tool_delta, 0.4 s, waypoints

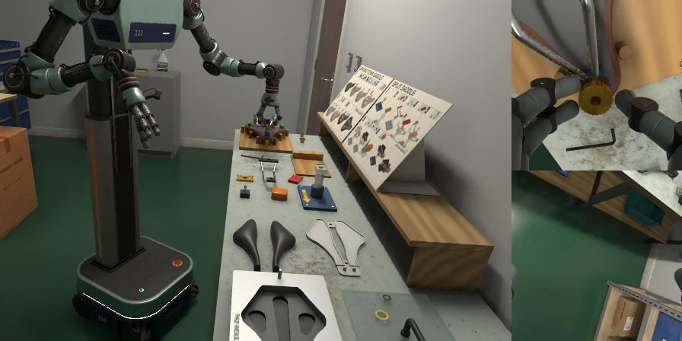R -279 349 1042, 43 83 -36, 35 -52 -78, 126, tips 0 -75 146, 12 74 147, -12 74 147. L 98 447 1673, 0 100 0, 91 0 -41, 28, tips 0 24 145, 12 -21 146, -12 -22 146. Base. Camera 557, 3 38 93, 100 -9 0

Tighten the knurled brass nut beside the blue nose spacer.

R500500500i500500500m500500500 L500500495500500483503t500501500i500497500m500499500 B500500500
